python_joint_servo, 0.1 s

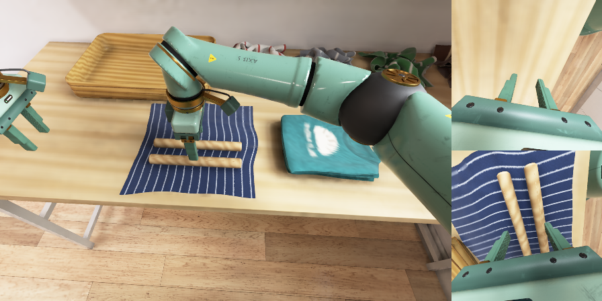R joints 94 -6 -87 70 -137 111 -50, 508 90 829, 0 -1 -100, -100 1 0, 72. L joints 72 73 -55 104 123 -120 -21, 477 431 865, -1 2 -100, -100 0 1, 40. Torso joints 214. Base. Head 3 54. Camera 195 4 1237, 58 3 -81, 5 -100 0
right.servo_j([1.639, -0.103, -1.511, 1.225, -2.395, 1.943, -0.874])
right.gripper.move(0.072)
left.servo_j([1.264, 1.281, -0.966, 1.819, 2.138, -2.094, -0.375])
left.gripper.move(0.040)
torso.move(0.214)
base.move(0.000, 0.000, 0.000)
head.move(0.050, 0.950)

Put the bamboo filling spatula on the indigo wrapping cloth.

right.servo_j([1.629, -0.104, -1.515, 1.223, -2.398, 1.935, -0.871])
